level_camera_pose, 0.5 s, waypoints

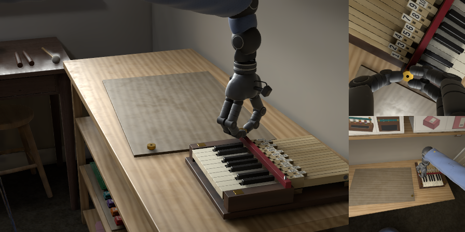R 181 637 1460, 0 100 0, -76 0 -65, 10, tips 0 -19 158, 15 15 160, -15 13 159. Base. Camera 714, 0 37 93, 100 1 0
R545659615500600500424500435010t500500500i500500500m500500500 B500500500

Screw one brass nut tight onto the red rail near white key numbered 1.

R545659615499600500404499528000t500511494i500491495m500493497
